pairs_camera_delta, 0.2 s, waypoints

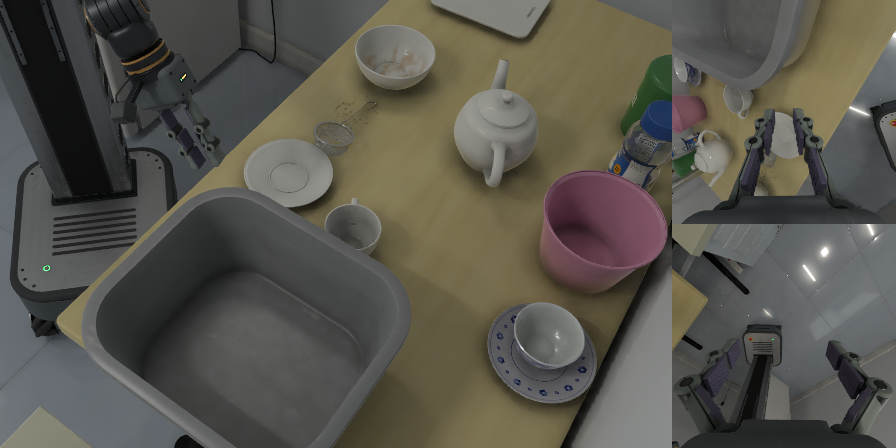R -679 5 737, -5 58 82, -98 13 -15, 106. L -191 -102 1021, 38 75 55, -87 8 49, 24. Camera 940, 5 -58 -81

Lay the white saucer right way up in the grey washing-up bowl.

R: position x=+0 y=+0 z=+0 rotation rx=-0.2 ry=+0.0 rz=+0.0 | L: position x=+16 y=-23 z=+62 rotation rx=-1.8 ry=+11.7 rz=+0.1
